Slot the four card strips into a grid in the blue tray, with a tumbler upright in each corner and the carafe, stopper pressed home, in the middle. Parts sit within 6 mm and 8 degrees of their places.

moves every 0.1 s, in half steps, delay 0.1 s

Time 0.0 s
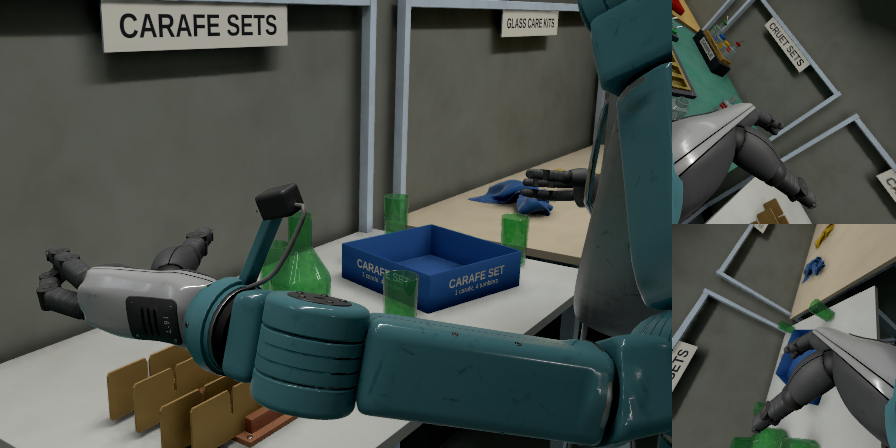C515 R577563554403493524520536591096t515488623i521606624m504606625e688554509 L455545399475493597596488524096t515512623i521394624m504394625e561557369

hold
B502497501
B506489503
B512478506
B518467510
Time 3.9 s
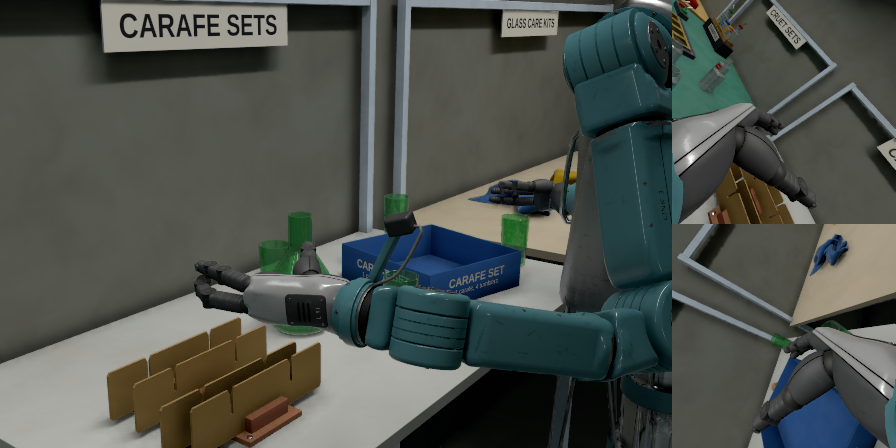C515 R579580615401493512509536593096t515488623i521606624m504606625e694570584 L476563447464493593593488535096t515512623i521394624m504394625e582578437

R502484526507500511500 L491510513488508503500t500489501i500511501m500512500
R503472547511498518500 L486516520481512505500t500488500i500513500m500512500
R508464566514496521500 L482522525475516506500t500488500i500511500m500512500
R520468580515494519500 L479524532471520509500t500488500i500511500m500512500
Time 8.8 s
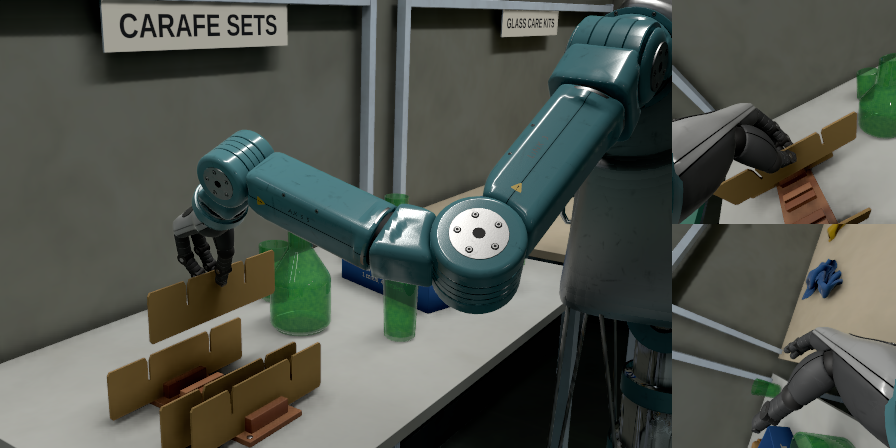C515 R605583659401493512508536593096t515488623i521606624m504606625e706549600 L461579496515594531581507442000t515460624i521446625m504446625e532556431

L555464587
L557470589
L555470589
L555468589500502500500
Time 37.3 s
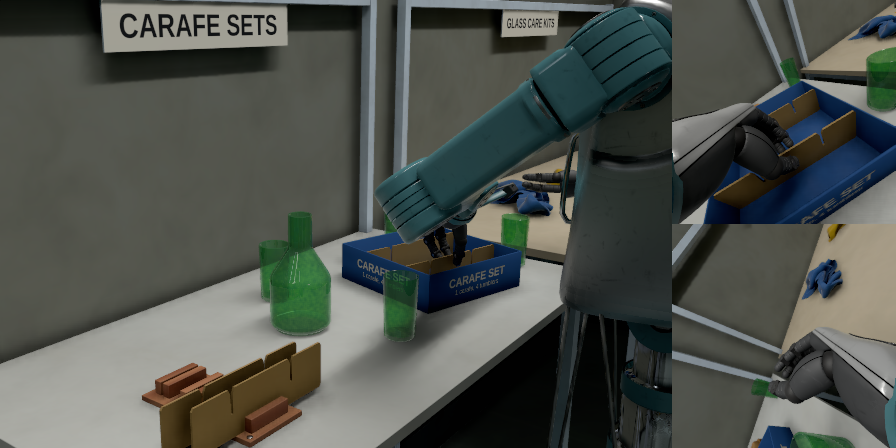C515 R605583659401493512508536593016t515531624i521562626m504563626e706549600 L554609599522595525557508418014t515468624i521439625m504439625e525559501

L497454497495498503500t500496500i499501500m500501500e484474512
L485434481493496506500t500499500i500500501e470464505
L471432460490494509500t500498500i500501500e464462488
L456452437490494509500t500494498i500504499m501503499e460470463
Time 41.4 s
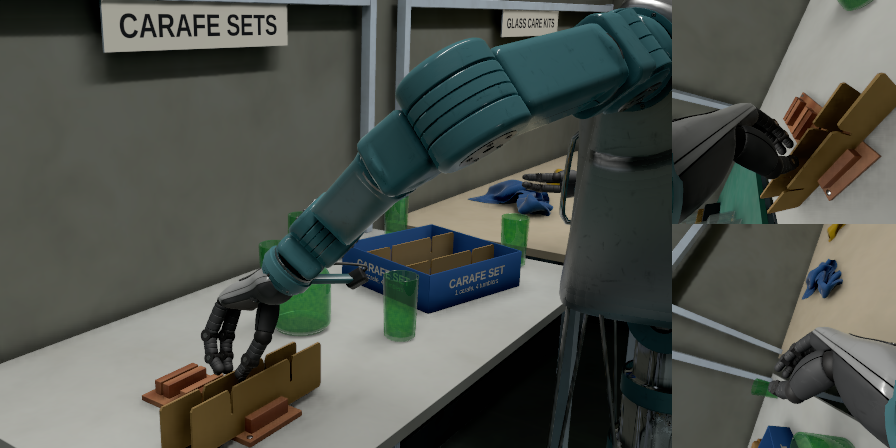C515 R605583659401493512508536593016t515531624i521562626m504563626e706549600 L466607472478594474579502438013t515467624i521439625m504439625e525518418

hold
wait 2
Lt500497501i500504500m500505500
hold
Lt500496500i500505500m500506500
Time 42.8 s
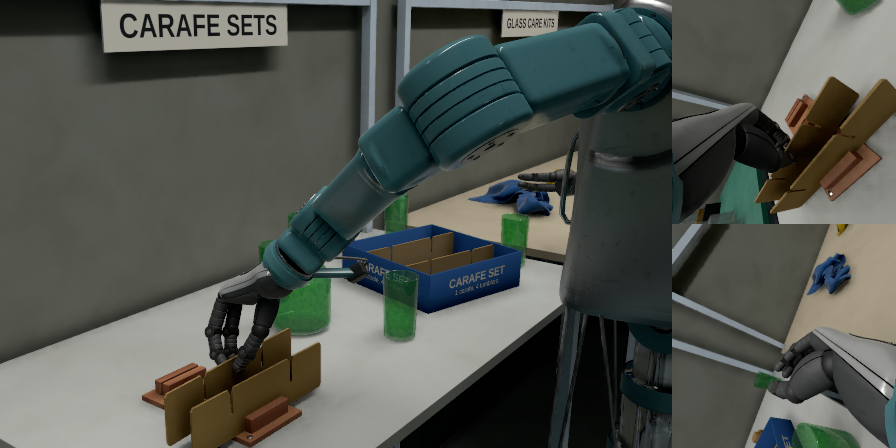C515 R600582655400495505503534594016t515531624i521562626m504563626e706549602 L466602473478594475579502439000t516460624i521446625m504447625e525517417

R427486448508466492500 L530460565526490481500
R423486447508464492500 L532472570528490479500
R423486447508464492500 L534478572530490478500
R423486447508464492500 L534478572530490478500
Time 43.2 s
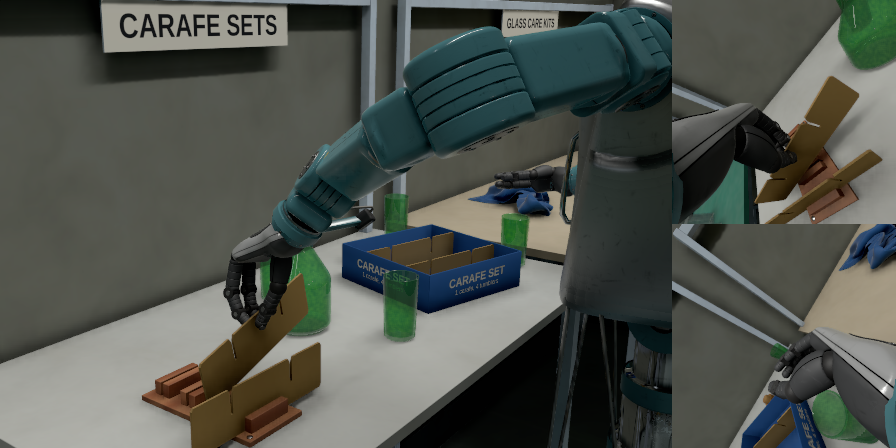C515 R585580643402501481482528594016t515531624i521562626m504563626e700549610 L473594487492599492583502445000t516460624i522447625m504447625e525515417

R423484445508464492500 L534478572530490478500
R423484445510464489500 L534476570530490478500
R423484447510466489500 L534478570530490478500e483502516
R425486448508466492500 L533478568528490479500
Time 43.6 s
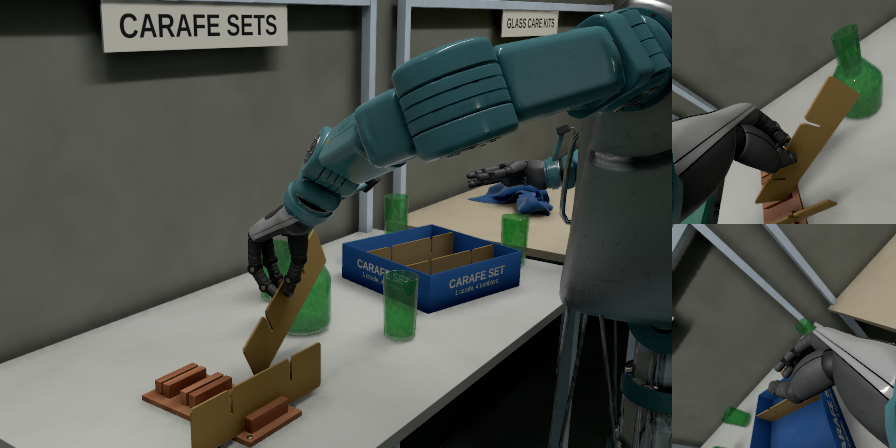C515 R567577629412510454457524587016t515531624i521562626m504563626e685544626 L482588505509598516588499452000t516460624i522447625m504447625e522517421

R430488451508468492500 L530480565526490481500
R433488453508470492500 L531484558524490482500
R433486455508470492500 L529482559525490484500
R433486453506470492500 L529482561526492481500
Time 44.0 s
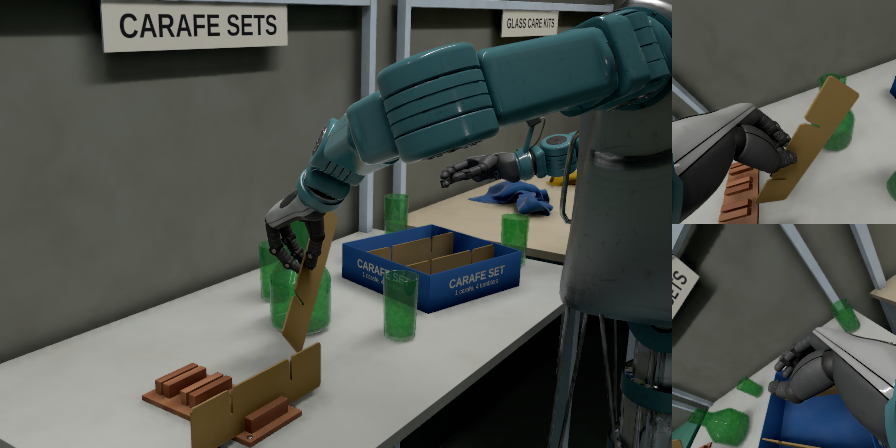C515 R553575618425518436439522576016t515531624i521562626m504563626e669539636 L488584519521591536591496459000t516460624i522447625m504447625e519519424

R428486450508468492500 L533482566526492481500
R423486447510466491500 L533480568528490481500
R421484445510464491500 L536480569530490478500
R423484445510466491500e388464505 L536480571530490478500
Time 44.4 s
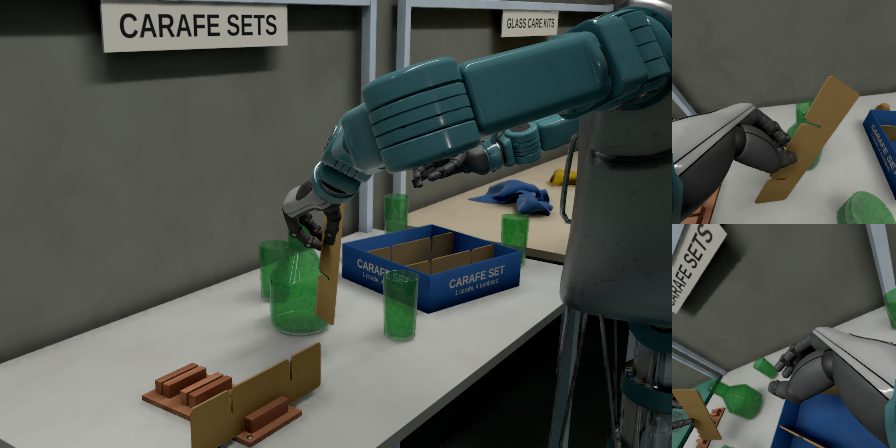C515 R538572606444526421424522561016t515531624i521562626m504563626e647530641 L496579534530578555593491463000t516460624i522447625m504447625e516523430

R425486446510468491500 L536482571530488478500
R430488449508470492500 L536482571530488478500
R444490458507476494500 L536482571530490478500
R463494468505482497500 L536480571528490481500
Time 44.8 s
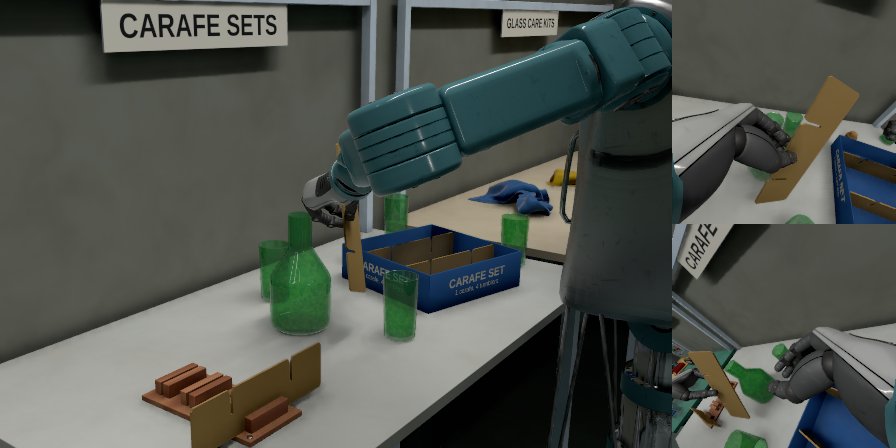C515 R523569594466534412413523543016t515531624i521562626m504563626e627527638 L504574551536559572593483468000t516460624i522447625m504447625e513532437

R483496482 L536482569528488481500e496550544
R494498493 L535484566526490481500e501552545
R500500500500500500500 L528488553521492485500
L517492537516494488500
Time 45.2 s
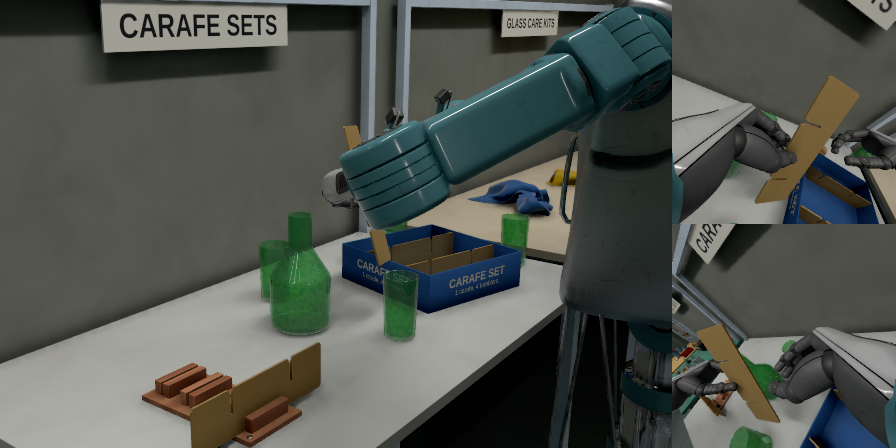C515 R520569591471536411411523538016t515531624i521562626m504563626e624527637 L510570564537541583593477470000t516460624i522447625m504447625e513540444

L509496518
hold
hold
hold
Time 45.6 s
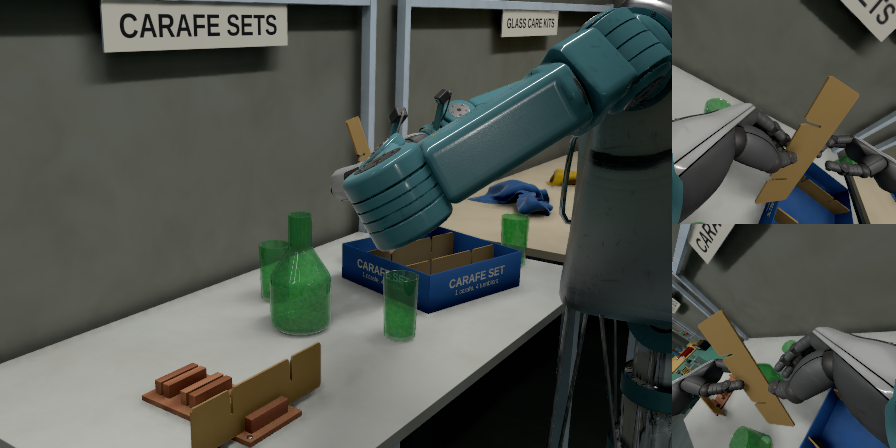C515 R520569591472536411411523538016t515531624i521562626m504563626e624527637 L512569569536533587592474471000t516460624i522447625m504447625e514545448

hold
hold
L502502501
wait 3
R496500493499502494500
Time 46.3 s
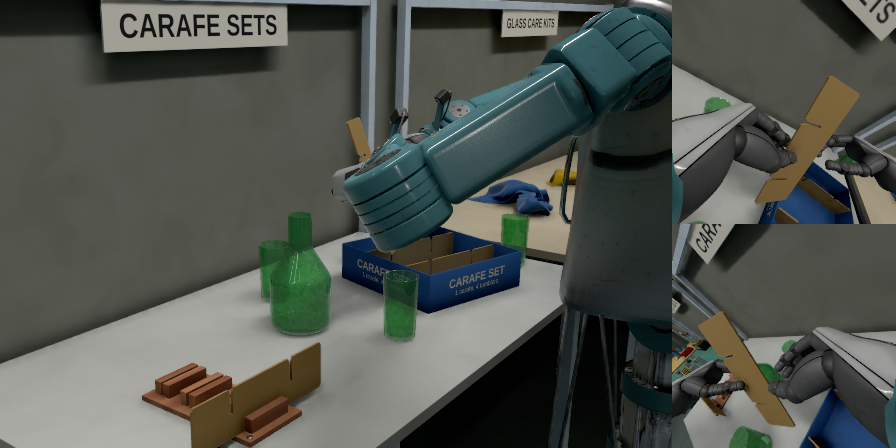C515 R520569591471536411411524538016t515531624i521562626m504563626e624527637 L513569569536533587592474471000t516460624i522447625m504447625e514545448

R494500483497504488500
R489498474497504488500
R488500468498504492500
R488500468499502496500
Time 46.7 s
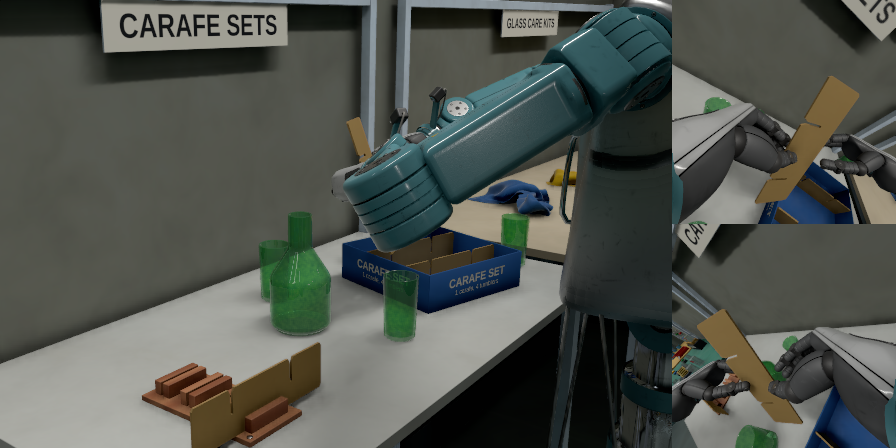C515 R519569587472536411413530540016t515531624i521562626m504563626e620522637 L513569569536533587592474471000t516460624i522447625m504447625e514545448

R491500471
R494500483
hold
R500500500
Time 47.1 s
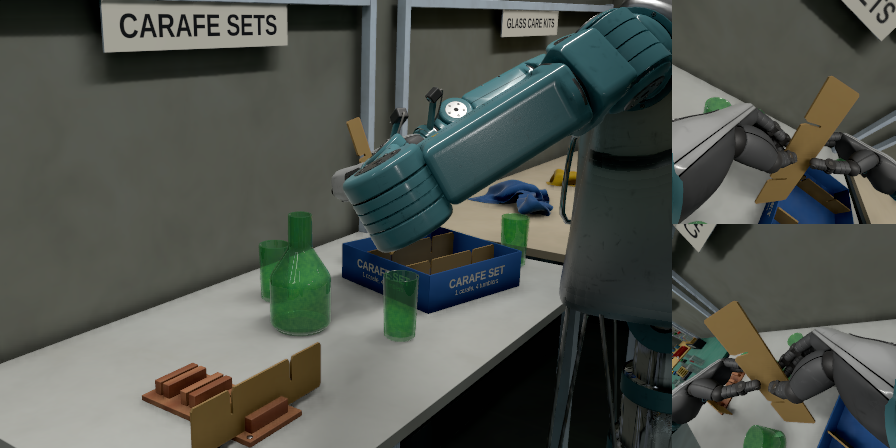C515 R517569582472536411414531540016t515531624i521562626m504563626e616519635 L513569569536533587592474471000t516460624i522447625m504447625e514545448

hold
Rt500503500i500496500m500496500
Rt500505500i500494500m500494500
Ri500494500
Rt500504500i500493499m500494499
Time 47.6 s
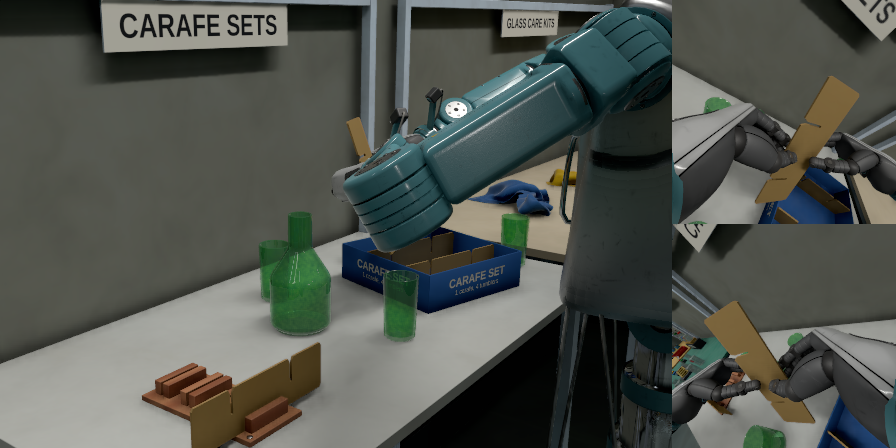C515 R517569582472536411414531540009t515534624i521558626m504559626e616519635 L513569569536533587592474471000t516460624i522447625m504447625e514545448

Rt500504500i500493500m500494500
Rt500504500m500495500
Rt500504500m500496500
Rt500506498i499495498m500498499
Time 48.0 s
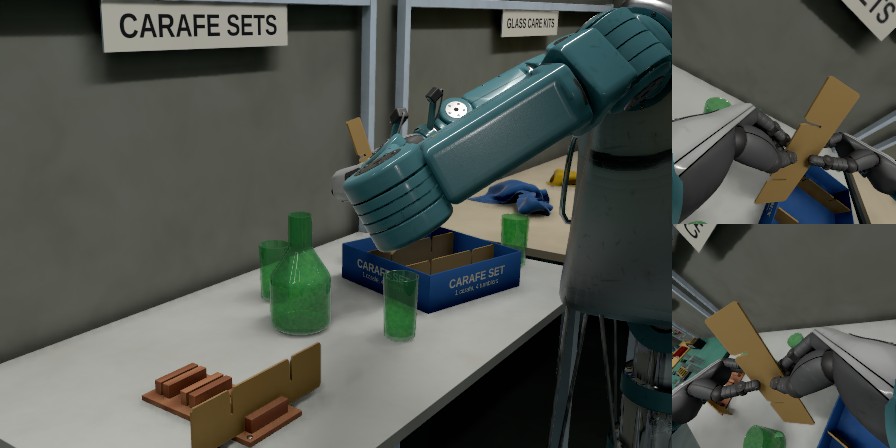C515 R517569582471536411414531540001t515537625i521553626m504553626e616519635 L513569569536533587592474471000t516460624i522447625m504447625e514545448

Rt501517493i499488494m500495496 L500500500
Rt503527487i498482491m501492495
Rt503528486i498481490m501491495
Rt503528486i497480490 Lt500492497i499505498m500503498
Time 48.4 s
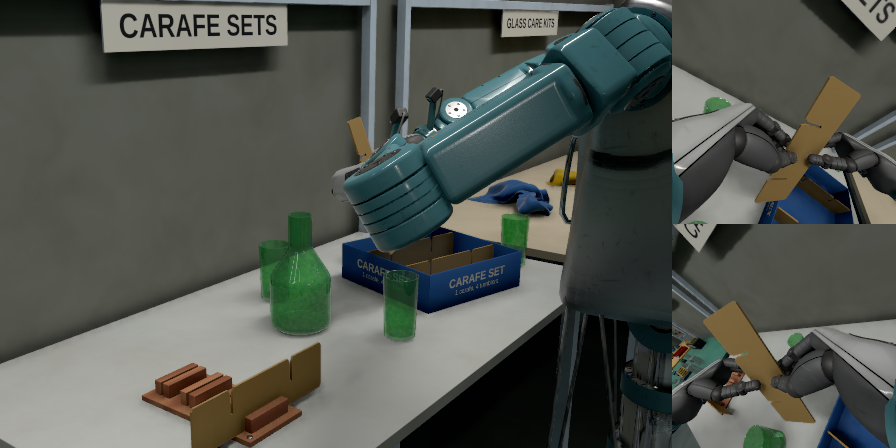C515 R517569582472536411414531540000t516540624i522551625m504552625e616519635 L513569569536533587592474471000t516460624i522447625m504447625e514545448

Rt503527487m500490495 Lt500497499i500502499m500501499
Lt500501500i500499500m500499500
Lt500501500i500498500m500499500
Lt500502500i500498500m500498500
Lt500502500i500497500m500497500
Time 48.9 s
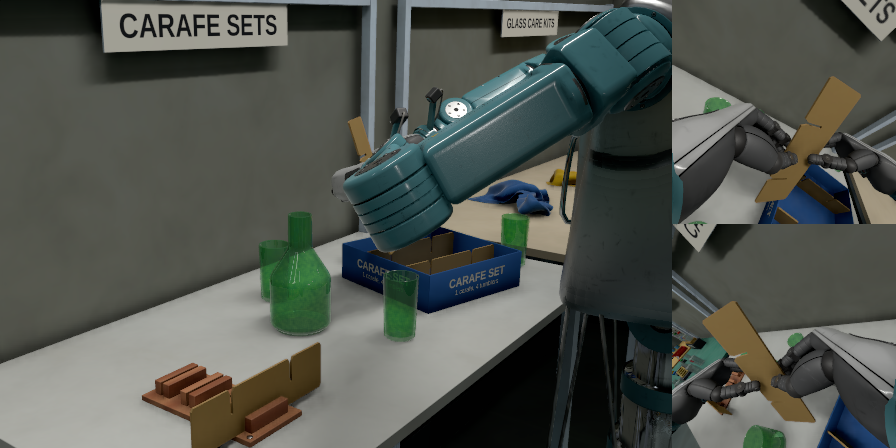C515 R517569582472536411414531540000t516540624i522551625m504552625e616519635 L513569569536533587592474471002t516463624i522445625m504446625e514545448

Lt500506500i500494500m500493500
Lt500511500i500489500m500488500
Lt500515500i500484501m500487500
Lt500518500i500482501m500486500
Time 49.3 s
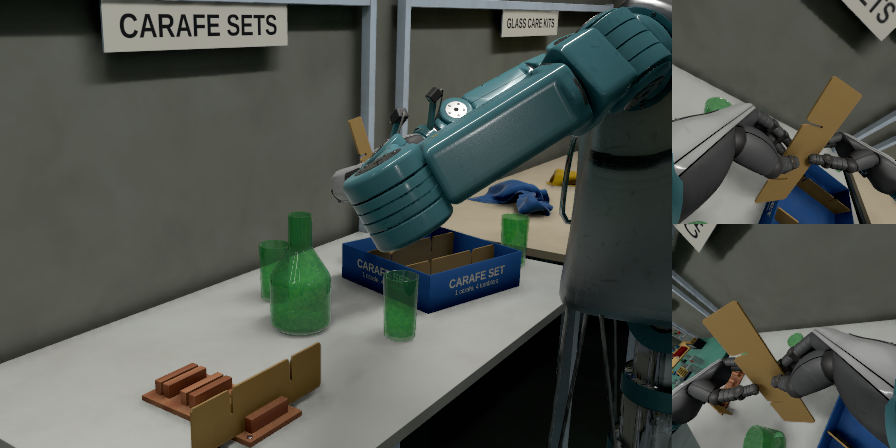C515 R517569582472536411414531540000t516540624i522551625m504552625e616519635 L513569569536533587592474471018t516470624i522437625m504437625e514545448

Lt500519500i500481500m500485500
Lt500519500i500482500m500483501
Lt500519500i500482500m500481501
Lt500515500i499482500m500479500
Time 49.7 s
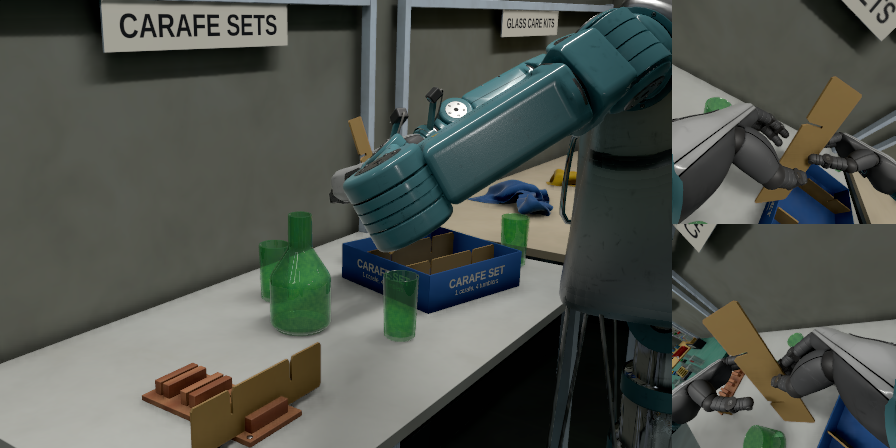C515 R517569582472536411414531540000t516540624i522551625m504552625e616519635 L513569569536533587592474471061t515492625i522414626m504418626e514545448

Lt500513499i499486499m500482499
Lt500508499
hold
hold
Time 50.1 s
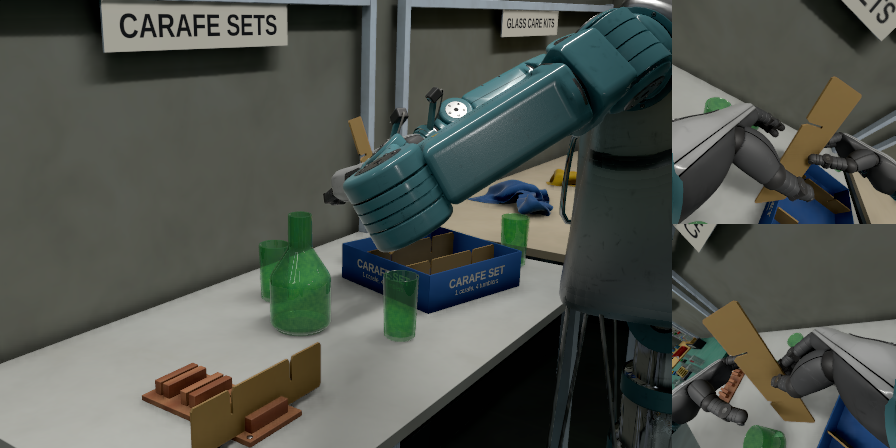C515 R517569582472536411414531540000t516540624i522551625m504552625e616519635 L513569569536533587592474471096t515508624i521398625m504398625e514545448

Lt500501500
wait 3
R500498502
R506486517
R514476534504496501500
R527478541516490504500
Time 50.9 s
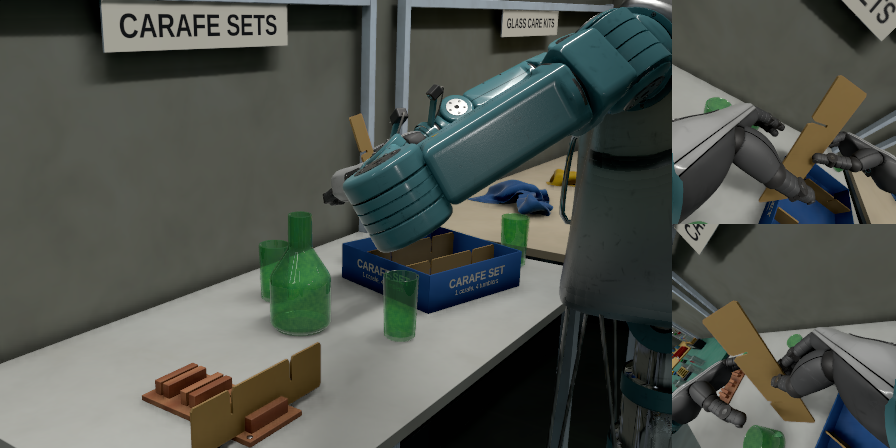C515 R518567584472536411414531540000t516540624i522551625m504552625e617518636 L513569569536533587592474471096t515508624i521398625m504398625e514545448

R533488541525484508500 L500500498
R533496535529480509500 L495500489497502505500
R534504529532478511500e527490510 L491498480492506510500
R533506525532478511500 L488498470485512514500
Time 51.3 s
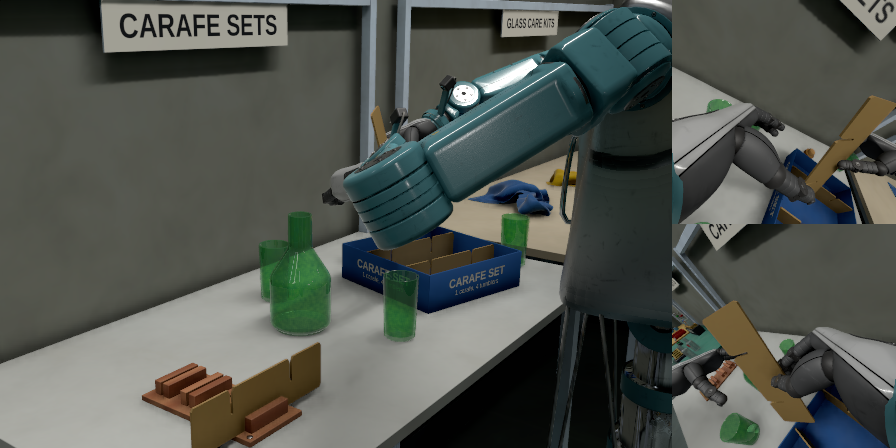C515 R525566593480551416408519534000t516540624i522551625m504552625e624517639 L512569568537536586592476471096t515508624i521398625m504398625e514545447

R533506525532478511500 L488500468482516519500
R533506525532478511500 L493506479479518522500
R533506525532478511500 L501512498477518522500
R533508525531480509500 L511518520477518524500
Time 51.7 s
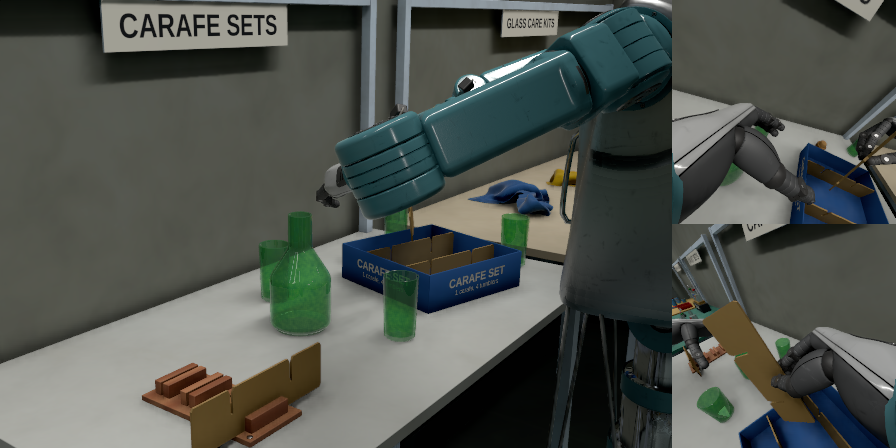C515 R532568598487568428402504521000t516540624i522551625m504552625e629515641 L510571562540552575591484463096t515508624i521398625m504398625e511536444

R533508525531480509500 L521524536477518524500
R533508525532478511500 L526526545479516524500e480502571
R533508525532478511500 L525526550479516524500
R534508522532480511500t504527487 L525528550477518522500
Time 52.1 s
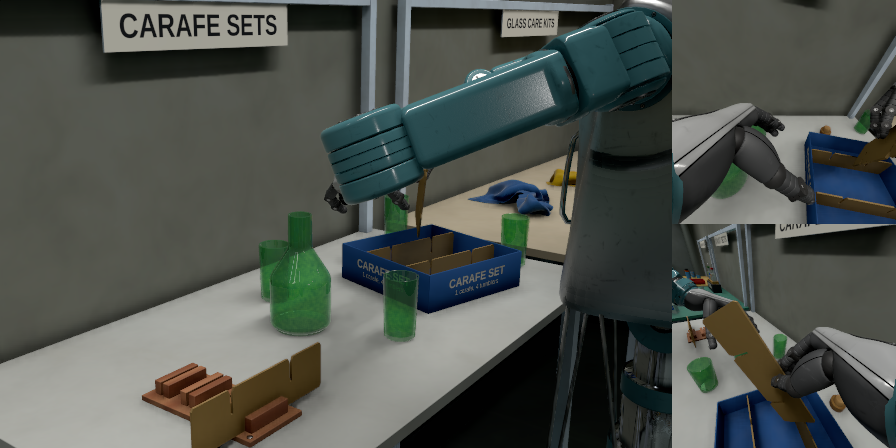C515 R539570605491582444400493505000t516540624i522551625m504552625e635514642 L515576569538570560588493453096t515508624i521398625m504398625e507535455

R535508524532480511500 L527528549477518522500
R534508522533478508500e528486503 L529528549479518524500
R532508523533478508500e523484502 L529528549479516524500
R532510521532480511500 L526528547477516524500
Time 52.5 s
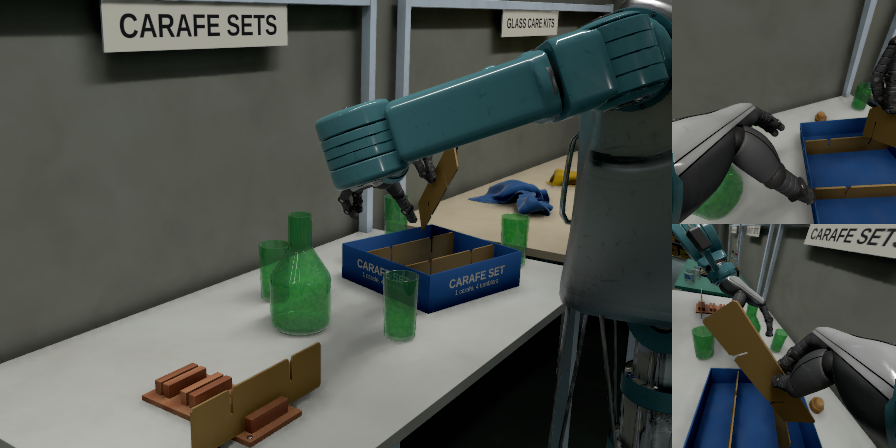C515 R548572611492594466402486485000t516540624i522551625m504552625e643511643 L521584581530586541581499441096t515508624i521398625m504398625e505535476

R530514519532480511500 L526528547477518524500
R527518518531478509500 L529528549479518522500
R524522515531478509500 L529528549479516522500e521488585
R521526509532478511500 L529530549479516524500e526484586
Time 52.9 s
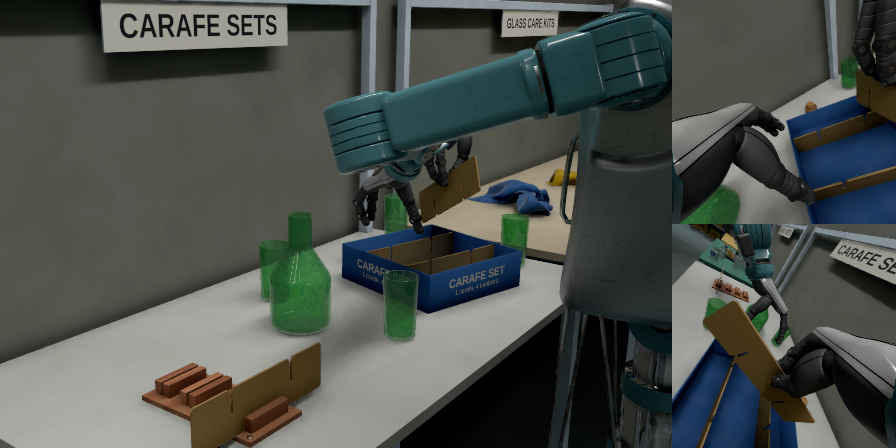C515 R553576615488598484406484469000t516540624i522551625m504552625e647511644 L525590589521595524574501432096t515508624i521398625m504398625e507535490

R516528508532480511500 L528530547479518524500e533490584
R514532505531480509500 L525530541479518522500
R511534503532480511500 L518530533480514519500
R508540500531480509500 L511528520487510515500
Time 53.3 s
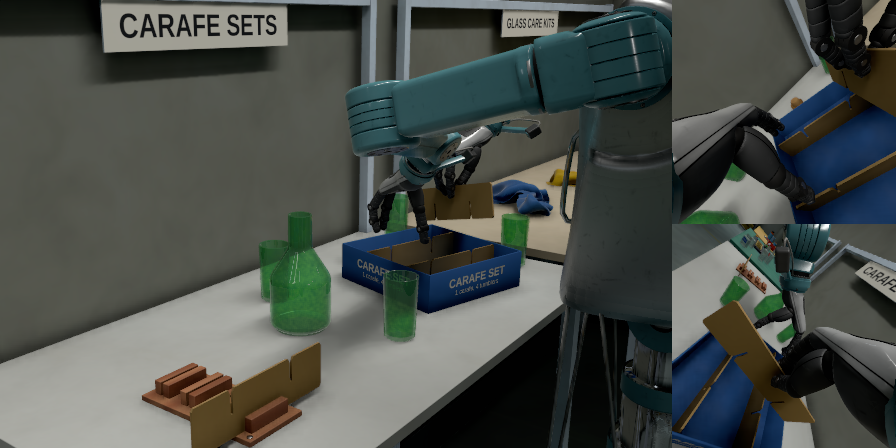C515 R556582618481598505414486451000t516540624i522551625m504552625e649511644 L530596598507600506564501423096t515508624i521398625m504398625e513532508

R506538499527482510500 L506522509492508510500
R501530496520484507500 L502512501495504505500
R501522498516490504500
hold
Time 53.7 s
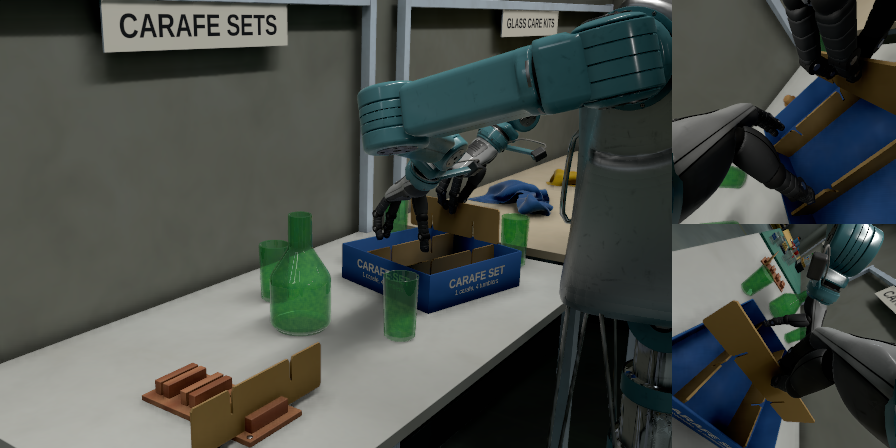C515 R557589618473594521422491438000t516540624i522551625m504552625e649515644 L531600599500600500561500421096t515508624i521398625m504398625e518533514

R500502500502498501500 L500500500
R500500500
hold
L500502500
R500504502498504499500 L500508500
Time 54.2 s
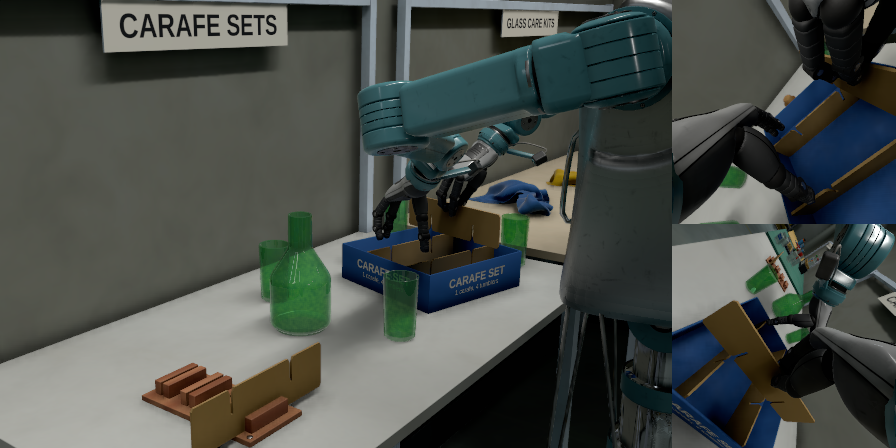C515 R557590618472594522423492437000t516540624i522551625m504552625e649515644 L531600599500600500561500421096t515508624i521398625m504398625e518533514

R502508501496506499500 L500516500
R502510501496504499500 L500518502500502502500
R500510502 L500514502
R500508500 L500510500500500500500
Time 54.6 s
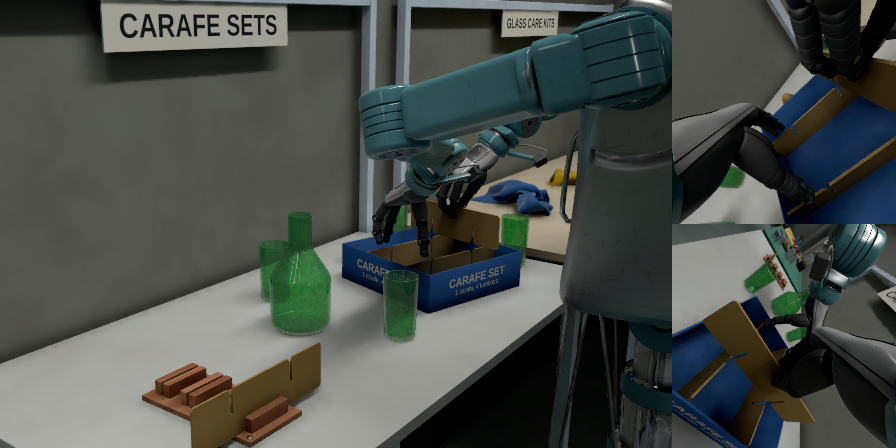C515 R557591618474594520421491439000t516540624i522551625m504552625e649516644 L531603599499600500560501420096t515508624i521398625m504398625e518535514

L500510498
L500508498
L502508500
hold
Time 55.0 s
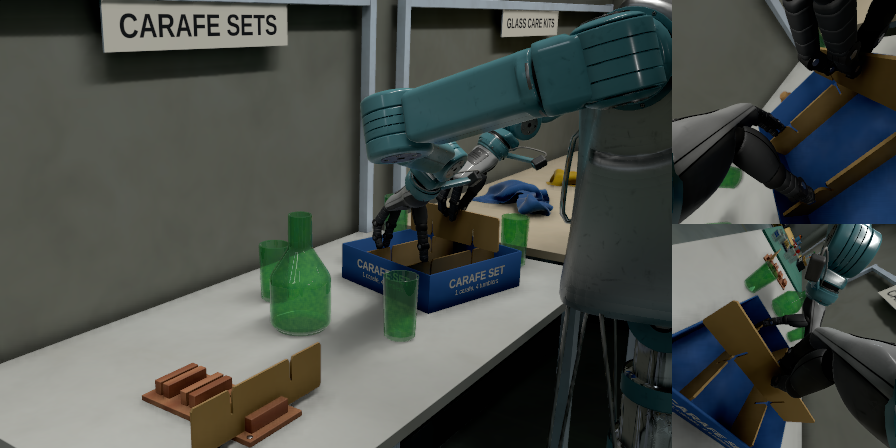C515 R557592618474594520421491439000t516540624i522551625m504552625e649516644 L531605599500600501560501420096t515508624i521398625m504397625e519536514

hold
hold
R498502500 Lm501501501
R499506502 Li501501501
R499508502
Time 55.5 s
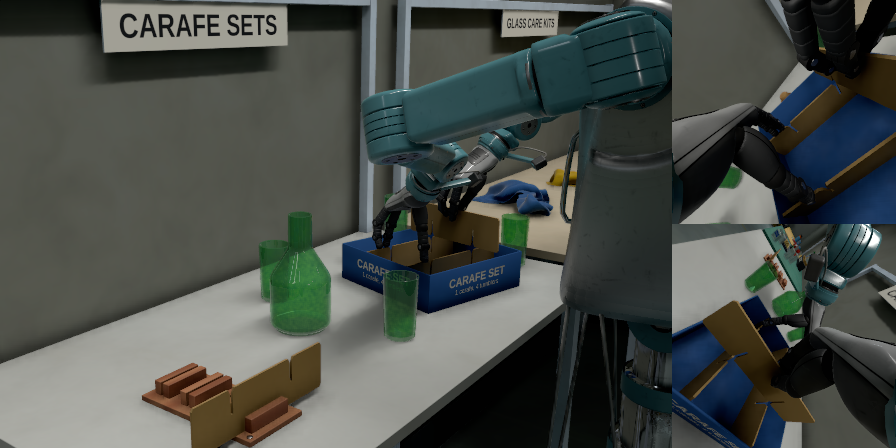C515 R557593618474594520421491439000t516540624i522551625m504552625e648517644 L531605599499600501561501420096t515509624i521397625m504397625e519536514

R499510502500500502500
R500510500503500503500 Lt500499500m501502500
R502508500505500503500
R500506500505500503500
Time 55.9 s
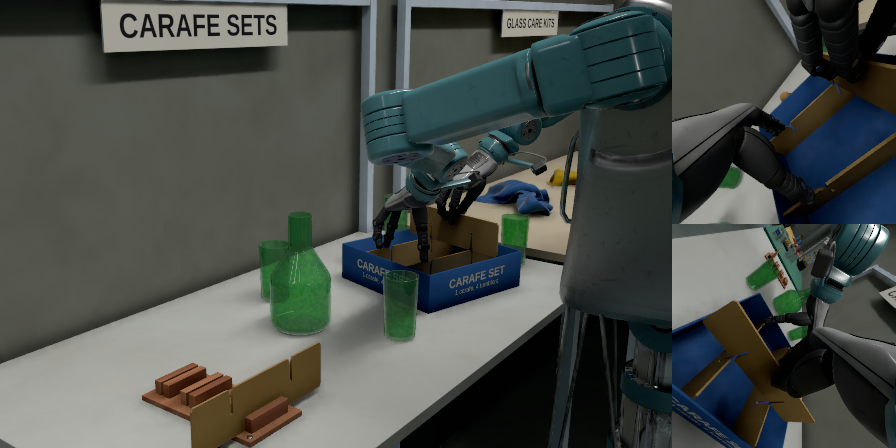C515 R557595618472594521421490439000t516540624i522551625m504552625e649518643 L531605599499600501561501420096t515509624i521398626m504398625e519536514

R500508500 Li499500500
Lt500498500i499499500
R500502500 Lt500496500
Lt501496501
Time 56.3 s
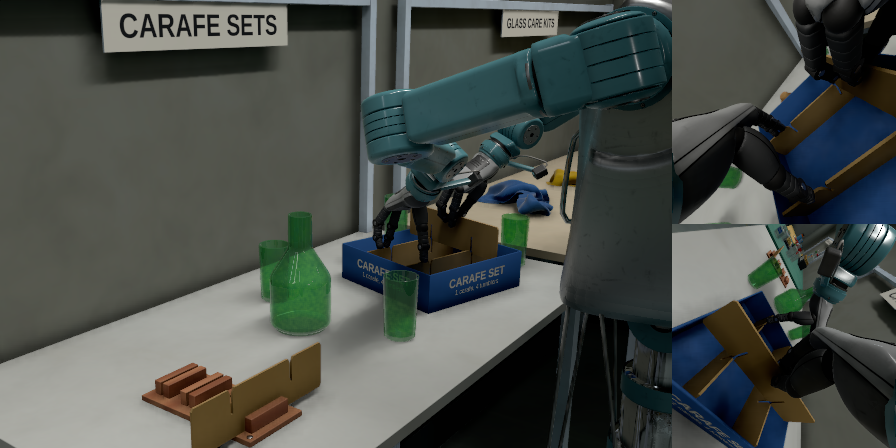C515 R557596618471593523421491439000t516540624i522551625m504552625e649520643 L531605599499600501561501420094t515507624i521399626m504398625e519536514

hold
Lt501498501
Li500498499
R500504500
R500508500 Li501498499
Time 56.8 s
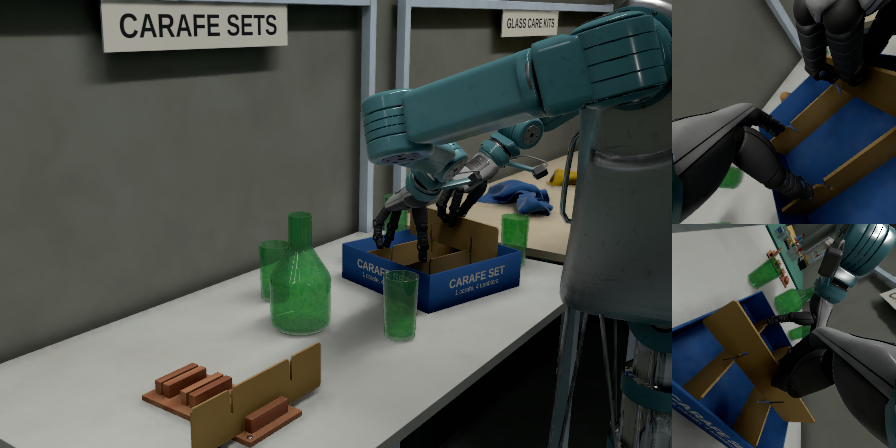C515 R557596618471593523421491439000t516540624i522551625m504552625e649520643 L531605599499600501561501420091t515505624i521400626m504398625e519536514

R500512502 Lt501499500m500500501
R500514502 Li501496498
R500514500 Li500495498
R500514500t505527487i497479490m501490494 Li500495497
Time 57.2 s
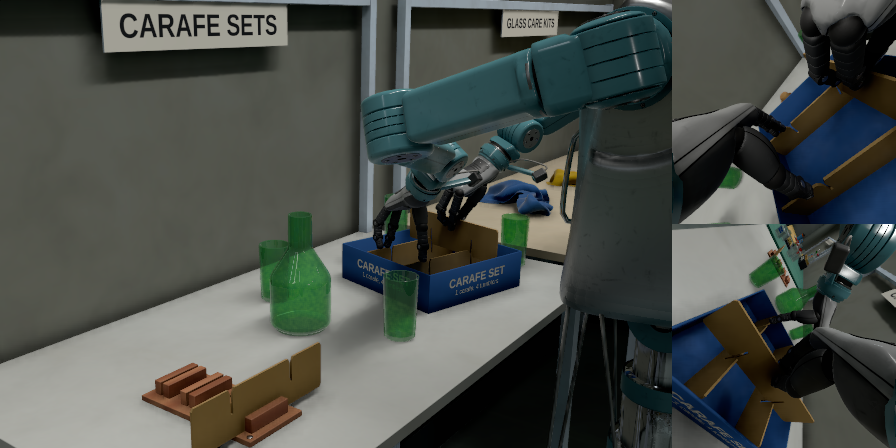C515 R557598619471593523421491439000t516540624i522551625m504552625e649521643 L531605599499600501560501420090t516504624i521400626m504398626e519536514

R500516500 Li500494497
R502518500 Li501494497
R502520501 Li501493496
R502520501 L500506498i500497499
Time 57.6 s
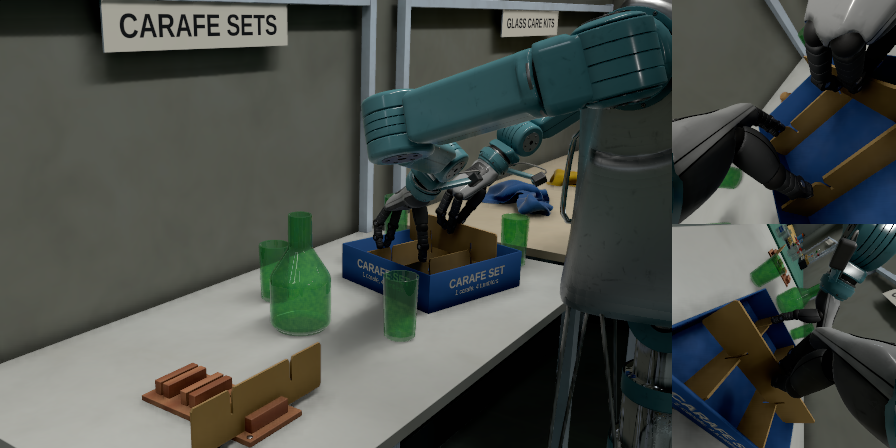C515 R556599618471593523421490439000t515540624i521551626m505552625e648522643 L531605599499600501560501420091t516503624i521398625m504398626e519536514

R502522501 Li500501500
R502524501 Lm500500499
R502522501 Li500503501
R499514502
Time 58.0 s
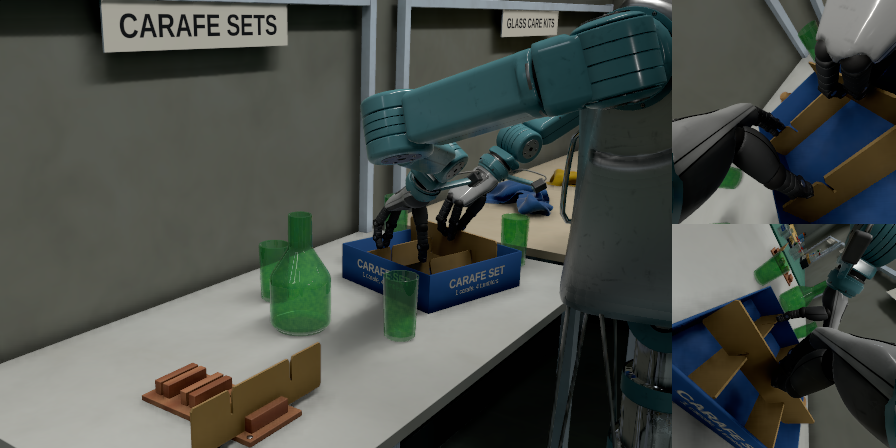C515 R557603618471593523421491439000t516540624i521551626m505552625e648524643 L531605599499600501560501420091t516503624i521397625m504398625e519536514

R500516502
R500520502
R500524502 Lm499501501
R500528502t503528487i498481490m500491496
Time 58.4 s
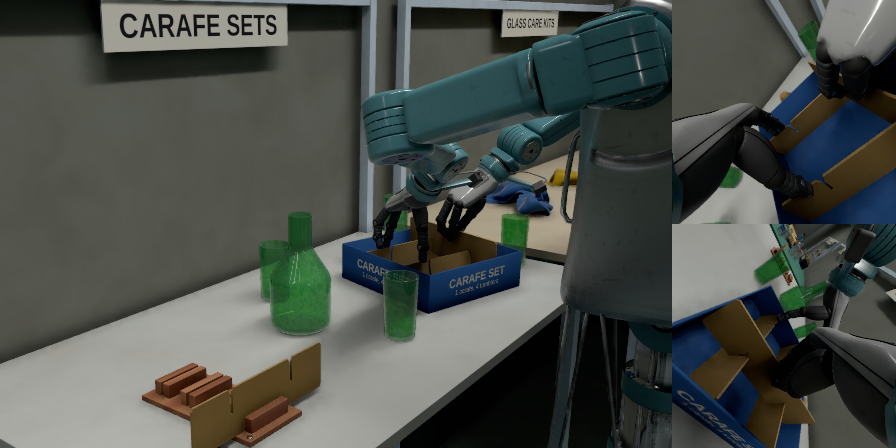C515 R557603618470593523421490439000t515540624i521551625m505552624e648525642 L531605599499600501560501420091t516503624i521397625m504397625e519536514

R500532502 Lt499504500i500502501
R502536501 Lt499505500m500502501
R499502502500500500500 L499502502500500500500m500503501
hold
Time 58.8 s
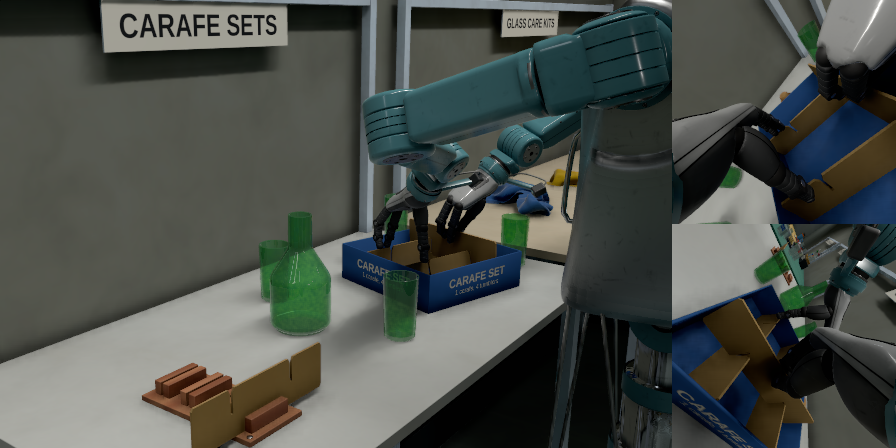C515 R557603618470592523421490439000t515540624i522551625m505552625e648526642 L531605599499600501560502420096t515508624i521398625m504397625e519536514

hold
hold
hold
hold
R498498500500500498500 Li499500500m501501500
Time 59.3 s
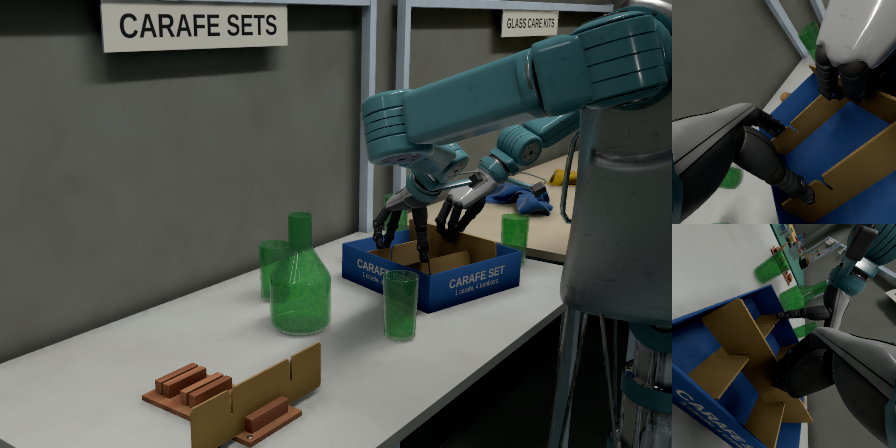C515 R556603619470592523421490439000t516539624i522551625m505552625e648526642 L531605599499600501560502420095t515508624i521399626m504398626e519536514

R498496500499498496500 Li499499500
R496496501
hold
Lm500501500
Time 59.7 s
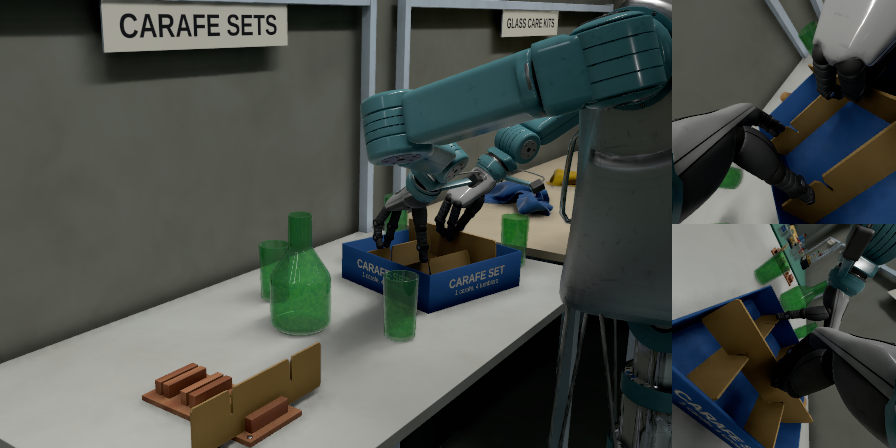C515 R556603619471593523422491439000t516539624i522551625m505552625e647524642 L531605599499600501560502420095t515508624i520399626m504398625e519536514

Li500498499
L498500500t500501500i501497499m500499500
L500492500
L500482500i501495499
L500484500i500497499m500499500
